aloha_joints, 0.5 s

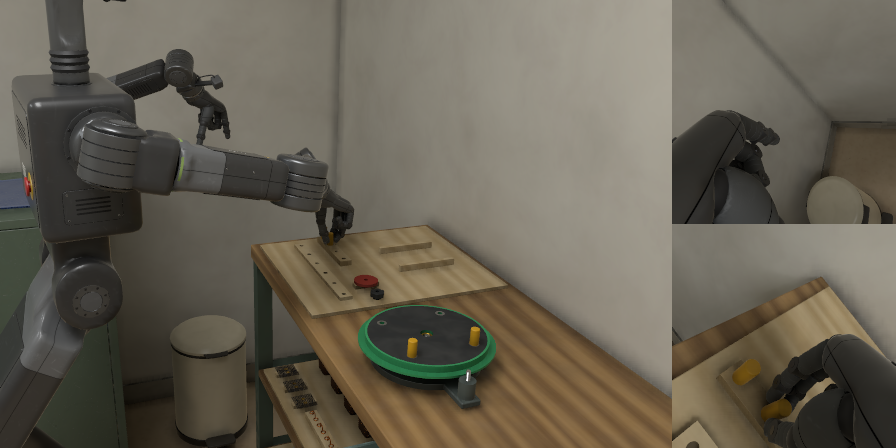R joints 76 4 -94 69 -135 60 -115, 565 81 43, 0 0 -100, 97 23 0, 10, tips 15 33 125, 24 59 126, 7 58 126, -10 40 66, -22 39 59. L joints 23 76 -6 123 54 -94 61, 398 436 221, 0 0 -100, -84 -54 0, 72, tips 15 12 123, 16 -106 124, 6 -44 74, -10 -40 66, -21 -39 59. Torso joints 355. Base. Camera -197 -1320 668, 45 82 -35, 88 -48 3
[0.394, 1.335, -0.106, 2.148, 0.942, -1.646, 1.061, 0.75, 0.015, 0.012, 0.123, 0.016, -0.106, 0.124, 0.006, -0.044, 0.074, -0.010, -0.040, 0.066, -0.021, -0.039, 0.059, 1.330, 0.069, -1.646, 1.205, -2.358, 1.055, -2.008, 0.10, 0.015, 0.033, 0.125, 0.024, 0.059, 0.126, 0.007, 0.058, 0.126, -0.010, 0.040, 0.066, -0.022, 0.039, 0.059, 0.355, 0.000, 0.000, 0.000]

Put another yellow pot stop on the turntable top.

[0.395, 1.335, -0.106, 2.148, 0.942, -1.646, 1.061, 0.75, 0.015, 0.013, 0.123, 0.015, -0.106, 0.123, 0.006, -0.044, 0.074, -0.010, -0.040, 0.066, -0.021, -0.039, 0.059, 1.345, 0.075, -1.640, 1.223, -2.347, 1.071, -2.009, 0.00, 0.016, 0.041, 0.123, 0.023, 0.055, 0.125, 0.007, 0.056, 0.125, -0.010, 0.040, 0.063, -0.021, 0.039, 0.056, 0.355, 0.000, 0.000, 0.000]
